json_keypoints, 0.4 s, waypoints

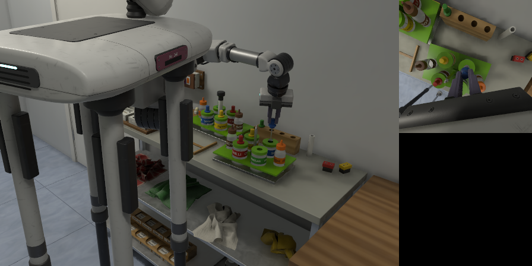R 551 -307 184, 24 8 -97, 33 -94 0, 14. Base. Camera -710 -616 709, 82 39 -42, 44 -90 2
{"arm": {"points": [522.3, -317.4, 300.4, 545.4, -291.3, 184.4, 556.7, -323.4, 184.4]}, "base": [0.0, 0.0, 0.000]}

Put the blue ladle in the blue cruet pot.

{"arm": {"points": [522.7, -317.7, 251.1, 548.0, -298.2, 135.0, 554.7, -317.3, 135.0]}, "base": [0.0, 0.2, 0.000]}
